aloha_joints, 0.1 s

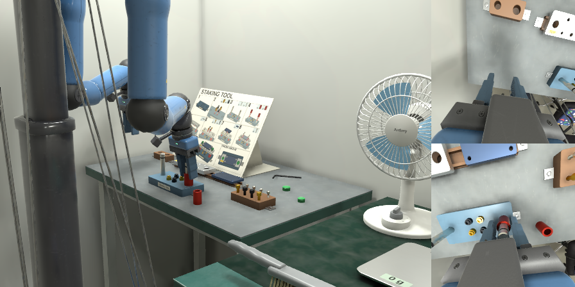R joints -42 -17 108 -7 -84 42, 305 -51 63, 17 0 -99, -1 -100 0, 36. L joints 23 -14 120 0 -106 -23, 323 321 141, 0 0 -100, 1 -100 0, 40. Torso joints 808. Base. Camera -602 -1268 511, 62 75 -23, 77 -64 0
[0.408, -0.241, 2.093, -0.001, -1.851, -0.403, 0.42, -0.726, -0.291, 1.881, -0.116, -1.464, 0.737, 0.38, 0.808, 0.000, 0.000, 0.000]

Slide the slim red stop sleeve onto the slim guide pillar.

[0.408, -0.241, 2.093, -0.001, -1.851, -0.403, 0.42, -0.730, -0.295, 1.958, -0.116, -1.539, 0.732, 0.38, 0.808, 0.000, 0.000, 0.000]
